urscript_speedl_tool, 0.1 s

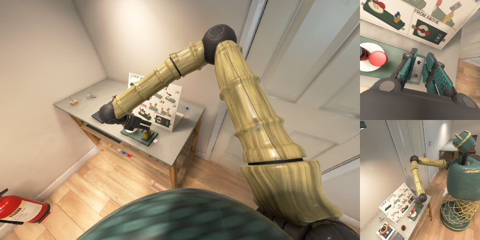R -202 525 475, 37 81 45, 88 -15 -46, 23. Base. Camera 635, 0 71 70, 100 0 0

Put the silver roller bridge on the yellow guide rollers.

speedl(in_tool([-0.007, 0.001, 0.028, -0.12, 0.02, 0.04]), a=5)
rq_move(231)
set_base([0.000, 0.000, 0.00])
